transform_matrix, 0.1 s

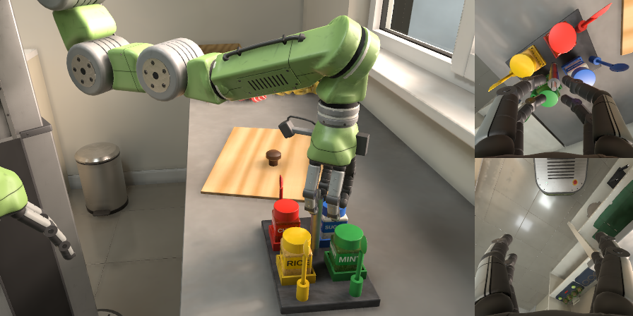R 383 -68 137, 0 0 -100, 0 100 0, 126, tips 18 -74 147, 18 74 147, -18 74 147, -18 -74 147. L 570 378 133, 0 0 -100, -35 94 0, 24, tips 18 20 147, 18 -20 147, -18 -20 147, -18 20 147. Base. Camera 900 -95 508, -68 57 -46, 65 76 -2
right matrix: -1.000 -0.001 0.000 0.383 -0.001 1.000 -0.001 -0.068 0.000 -0.001 -1.000 0.137; gripper: 0.126; thumb: 0.018 -0.074 0.147; index: 0.018 0.074 0.147; middle: -0.018 0.074 0.147; ring: -0.018 -0.074 0.147
left matrix: -0.938 -0.348 -0.004 0.570 -0.348 0.938 -0.001 0.378 0.004 0.000 -1.000 0.133; gripper: 0.024; thumb: 0.018 0.020 0.147; index: 0.018 -0.020 0.147; middle: -0.018 -0.020 0.147; ring: -0.018 0.020 0.147
base: 0.000 0.000 0.000

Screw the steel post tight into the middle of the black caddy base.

left matrix: -0.678 -0.735 -0.001 0.565 -0.735 0.678 -0.001 0.384 0.002 0.000 -1.000 0.133; thumb: 0.018 0.021 0.147; middle: -0.018 -0.021 0.147
